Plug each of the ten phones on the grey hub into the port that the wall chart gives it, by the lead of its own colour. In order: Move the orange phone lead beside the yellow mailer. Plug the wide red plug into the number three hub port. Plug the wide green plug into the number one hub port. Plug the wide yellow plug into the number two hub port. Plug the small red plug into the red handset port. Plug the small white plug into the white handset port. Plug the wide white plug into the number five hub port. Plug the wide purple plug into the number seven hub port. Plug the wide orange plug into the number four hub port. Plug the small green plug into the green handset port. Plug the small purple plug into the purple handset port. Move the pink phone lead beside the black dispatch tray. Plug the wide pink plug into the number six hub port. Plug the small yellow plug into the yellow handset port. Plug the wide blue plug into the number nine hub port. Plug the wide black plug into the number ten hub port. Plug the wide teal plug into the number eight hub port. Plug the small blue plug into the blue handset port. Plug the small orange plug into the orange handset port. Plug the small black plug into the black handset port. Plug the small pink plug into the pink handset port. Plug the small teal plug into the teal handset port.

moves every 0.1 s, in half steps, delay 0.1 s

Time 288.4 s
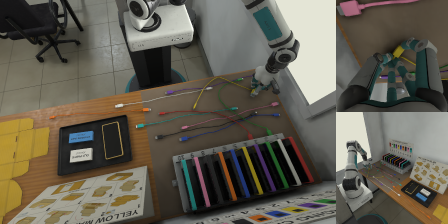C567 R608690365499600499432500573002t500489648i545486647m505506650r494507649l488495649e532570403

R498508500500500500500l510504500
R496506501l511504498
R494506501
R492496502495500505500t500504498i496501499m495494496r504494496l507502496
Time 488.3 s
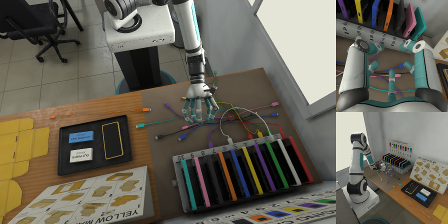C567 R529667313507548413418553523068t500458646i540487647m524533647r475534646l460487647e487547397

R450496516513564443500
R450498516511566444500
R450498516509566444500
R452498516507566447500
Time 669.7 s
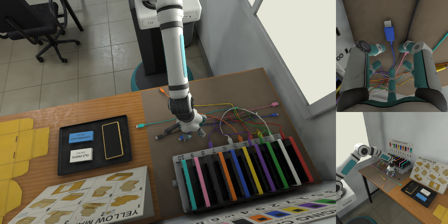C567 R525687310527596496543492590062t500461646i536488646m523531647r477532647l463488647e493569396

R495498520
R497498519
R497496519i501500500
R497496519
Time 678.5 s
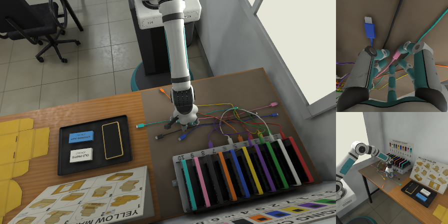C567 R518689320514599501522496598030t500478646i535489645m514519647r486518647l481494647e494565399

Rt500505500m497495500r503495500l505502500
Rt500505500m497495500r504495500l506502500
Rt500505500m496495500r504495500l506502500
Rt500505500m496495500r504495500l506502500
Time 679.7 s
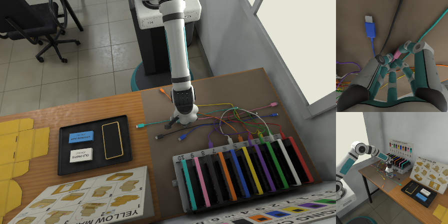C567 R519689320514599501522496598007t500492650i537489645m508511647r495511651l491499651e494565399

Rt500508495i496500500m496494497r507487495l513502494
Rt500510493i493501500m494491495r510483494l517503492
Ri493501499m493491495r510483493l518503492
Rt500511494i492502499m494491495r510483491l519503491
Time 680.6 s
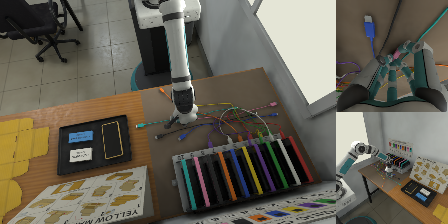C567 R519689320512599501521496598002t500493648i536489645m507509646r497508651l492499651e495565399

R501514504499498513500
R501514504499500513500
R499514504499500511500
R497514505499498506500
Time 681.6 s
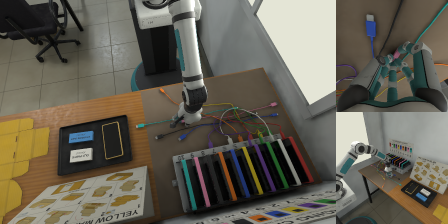C567 R519690320499600500520501598002t500493648i534489646m508508646r497508651l492499651e499566399

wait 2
R497512503
hold
R497510503
R497508505
R497498505500500508500
R499486504499500515500
R501476504498500517500
R500468502496500517500t500511494i495502498m493494495r508485492l517504491
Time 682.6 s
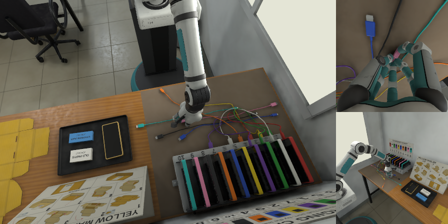C567 R519688320492600500520502598002t500493648i534488646m508508646r497508651l492499651e501565400

R500468502498500517500
R500472500498500515500l517504492
R500484500499500511500
R499494502
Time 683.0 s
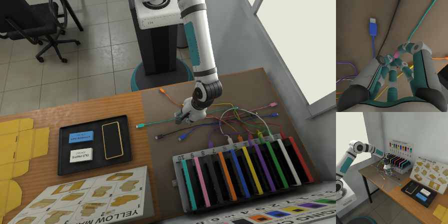C567 R519682320480598497519506598002t500493648i534488646m508508646r497508651l492499651e504564402

hold
hold
hold
hold
B500499500
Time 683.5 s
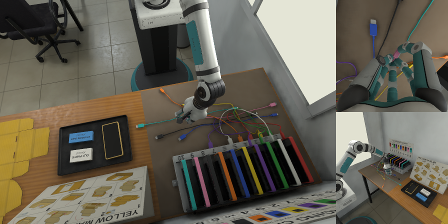C567 R519682320479598498519506598002t500493648i534488646m508508646r497508651l492499651e504564402

B500498500
B500496500
B500495500
B500495500
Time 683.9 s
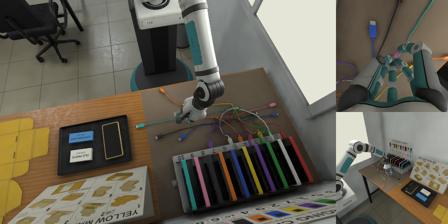C567 R518682320479598498519506598002t500493648i534488646m508508646r497508651l492499651e502564402

B500495500
B500493500
B499492500
B499492500
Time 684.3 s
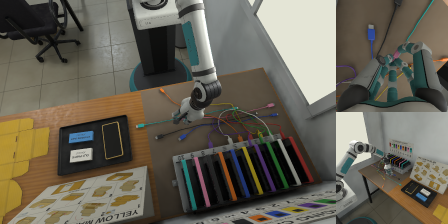C567 R516682319479598498519506598002t500493648i534488646m508508646r497508651l492499651e500564401

B500491500
B500490500
B500489500
B500489500
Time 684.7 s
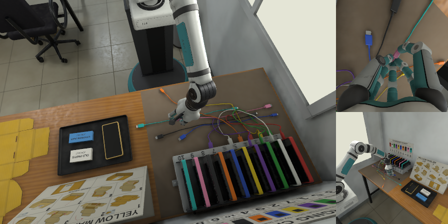C567 R511682319479598498519506598002t500493648i534488646m508508646r497508651l492499651e495564401

B500488500
B499487500
B499486500
B500486500
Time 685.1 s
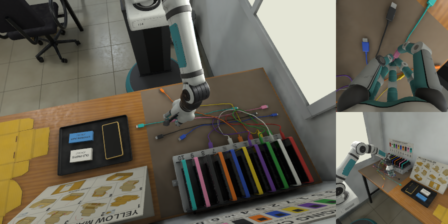C567 R506682318479598498519506598002t500493648i534488646m508508646r497508651l492499651e491564400

B500486500
B499485500
B499485500
B500484500
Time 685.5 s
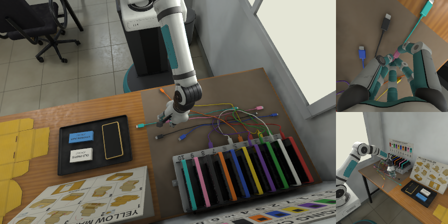C567 R500682317479598498519506598002t500493648i534488646m508508646r497508651l492499651e485564399

B500484500
B500483500
B499483500
B499483500
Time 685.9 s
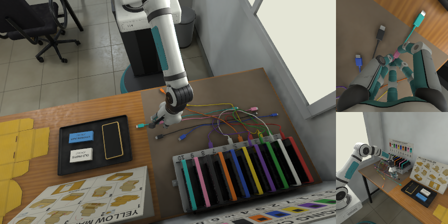C567 R492682315479598498519506598002t500493648i534488646m508508646r497508651l492499651e476564397

B499483500
B500483500
B500483500
B500483500
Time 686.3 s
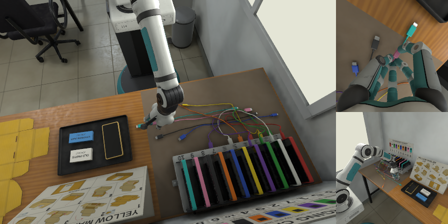C567 R486682314479598498519506598002t500493648i534488646m508508646r497508651l492499651e471564396

B499483500
B499483500
B499483500
B500483500
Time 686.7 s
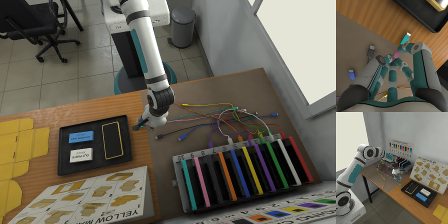C567 R478682313479598498519506598002t500493648i534488646m508508646r497508651l492499651e463564395

B500483500
B500483500
B499484500
B499485500
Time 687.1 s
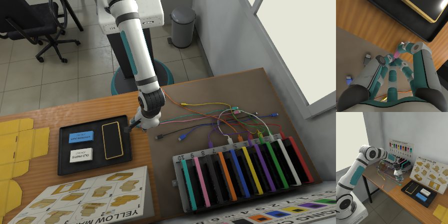C567 R470682311479598498519506598002t500493648i534488646m508508646r497508651l492499651e454564393

B499485500
B500485500
B500486500
B500486500
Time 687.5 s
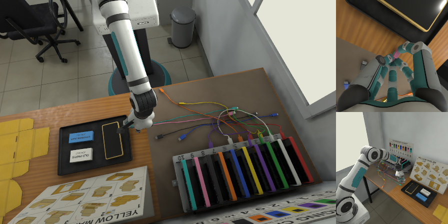C567 R464682310479598498519506598002t500493648i534488646m508508646r497508651l492499651e448564392

B499487500
B499488500
B500488500
B500489500
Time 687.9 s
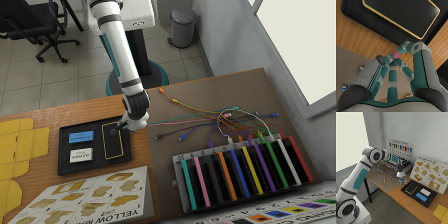C567 R459682310479598498519506598002t500493648i534488646m508508646r497508651l492499651e444564392

B500490500
B500490500
B500491500
B499492500
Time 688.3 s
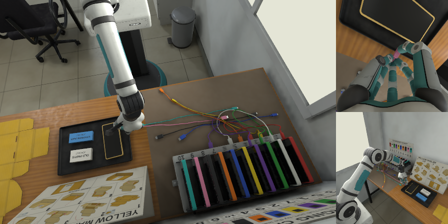C567 R454682309479598498519506598002t500493648i534488646m508508646r497508651l492499651e438564391

B499493500
B500494500
B500495500
B500495500
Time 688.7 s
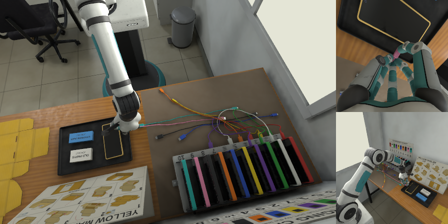C567 R451682308479598498519506598002t500493648i534488646m508508646r497508651l492499651e436564390

B500496500
B500497500
hold
hold
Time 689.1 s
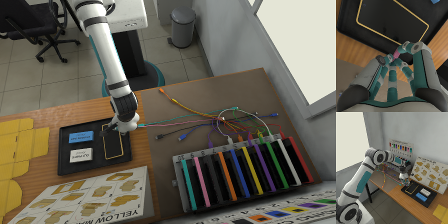C567 R450682308479598498519506598002t500493648i534488646m508508646r497508651l492499651e434564390

hold
R484496502500502500500
R469496501500504500500
R463496501500504500500
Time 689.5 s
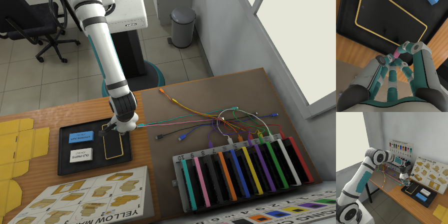C567 R447682308479598498521506598002t500493648i534488646m508508646r497508651l492499651e433564390

R467494502500504500500
R467494502500506500500
R466494502
R466496502500504500500
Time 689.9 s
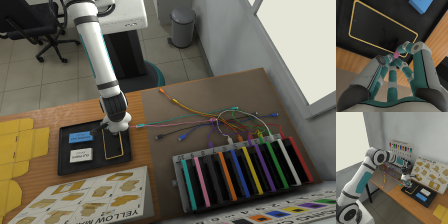C567 R441681308479598499524506597002t500493648i534488646m508508646r497508651l492499651e431563390

R466496502500506500500
R466496502
R466494502500504500500
R466494502500504500500
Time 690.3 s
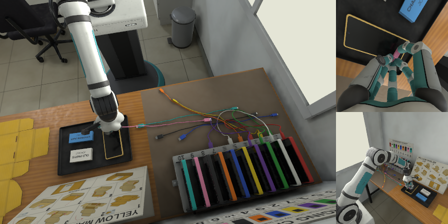C567 R434681308479598500527506596002t500493648i534488646m508508646r497508651l492499651e427561390

R467496502500504500500
R467496500500506500500
R465496500
R466494502498504500500
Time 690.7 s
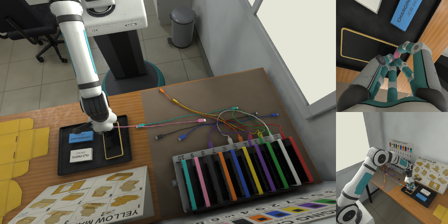C567 R427680308479598501531506595002t500493648i534488646m508508646r497508651l492499651e424560390

R468496504498504500500
R480496503
hold
R498498500
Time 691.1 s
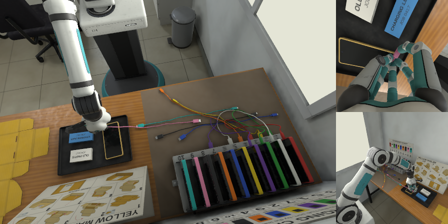C567 R422680309479598500532507594002t500493648i534488646m508508646r497508651l492499651e422559391

hold
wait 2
R482496486
R464494470
R453494460
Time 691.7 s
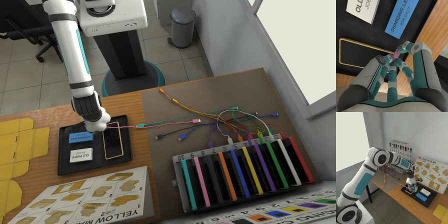C567 R419679306479598500532507594002t500493648i534488646m508508646r497508651l492499651e420561389

R450494457
R447492460500502500500
R444490464
R439490478500504502500
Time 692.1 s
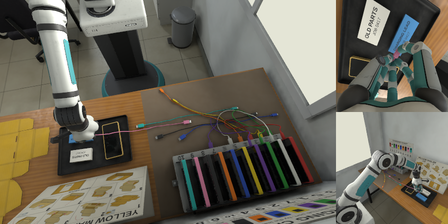C567 R408678297479598501533506594002t500493648i534488646m508508646r497508651l492499651e415566385

R439490496501508506500
R450490525502510508500
R463488548502512508500
R474490560502512508500
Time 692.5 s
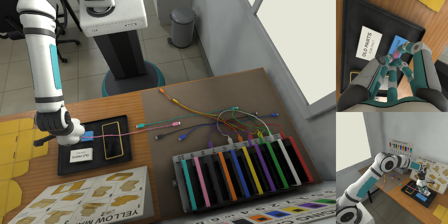C567 R397676299476597504539506592002t500493648i534488646m508508646r497508651l492499651e411564386

R481496564502510508500i494503498m493493495
R486504567501510506500i495503498
R488512567501512506500
R491520564504512507500
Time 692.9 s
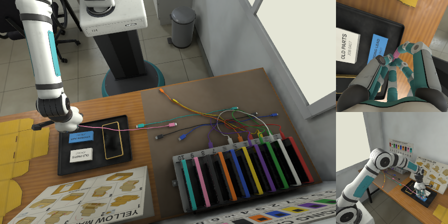C567 R393676313471596507546508589002t500493648i534488646m508508646r497508651l492499651e411557392

R492528560504510507500
R493536555503510505500
R494542549501510506500
R496540534501506504500
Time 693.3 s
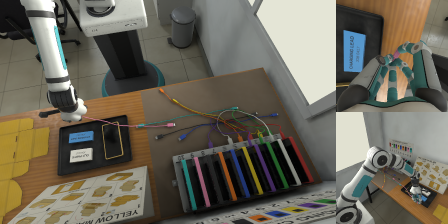C567 R391683325468594511553508585002t500493648i534488646m508508646r497508651l492499651e411556393

R497532519
R499518511
hold
R499502502t500512494i493503498r508484491l518505491
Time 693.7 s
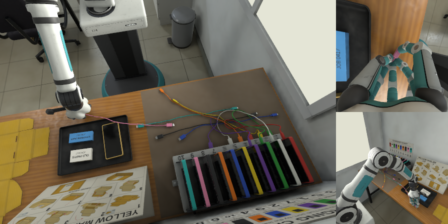C567 R391689329467593512554509584002t500493648i534488646m508508646r497508651l492499651e411557392

Rt500513493i492503497m492492493r509483490l519505490
Ri491504497m491491493r510482490l521505489
Rt500513492
R499498502
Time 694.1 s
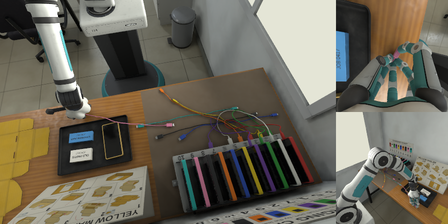C567 R391689329467593512554509584002t500493649i534488646m508508646r498508651l492499651e411557392

hold
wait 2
Rt500513493
Rt500504496i494503498m496497496r504489494l512502494
Rt500483501i501500500m507513500r491508500l489495500
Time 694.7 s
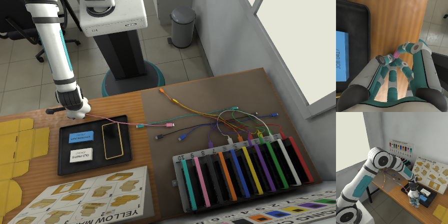C567 R391689329467593512554508584002t500493648i534488646m508508646r498508651l492499651e411557392

Rt500466499i507498501m516525501r479525497l470489498
Rt500467499i509498501m518527501r476529496l465488495
Rr483521495l464488494
Rt500490499m507510500r483520496l470490494
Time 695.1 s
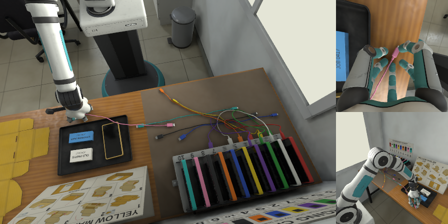C567 R390688329467593512554508584046t500465648i538487646m519526647r486522648l477493648e411557393

R500502500r487516497l476492495
Rr489514498l481494498
Rr491510500l486496500
Rr494507502l491497503
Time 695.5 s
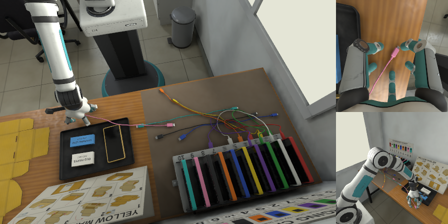C567 R390688329467594512554508584076t500456647i542487647m526536647r471540642l451484640e411557393

Rr495504503l493498504
Rr496503504l495499505
Rr497502504l496499506
Rr497501503l497499505
